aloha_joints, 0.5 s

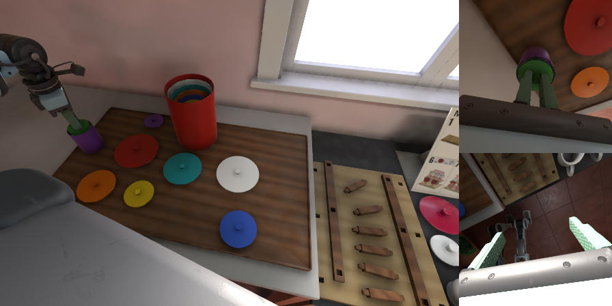R joints 20 118 33 136 123 -83 54, 328 -302 317, 0 0 -100, 1 -100 0, 110. L joints 128 85 -109 82 -88 79 -34, 429 632 111, 0 0 -100, -50 -87 0, 14. Torso joints 355. Base. Head 24 52. Camera 201 31 543, 56 25 -79, 41 -91 0
[2.242, 1.491, -1.904, 1.429, -1.530, 1.372, -0.588, 0.12, 0.352, 2.059, 0.571, 2.374, 2.150, -1.454, 0.948, 1.00, 0.355, 0.000, 0.000, 0.000, 0.419, 0.905]

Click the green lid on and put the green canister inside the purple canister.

[2.198, 1.479, -1.918, 1.415, -1.520, 1.314, -0.592, 0.09, 0.352, 2.058, 0.570, 2.374, 2.150, -1.455, 0.948, 1.00, 0.355, 0.000, 0.000, 0.000, 0.419, 0.903]
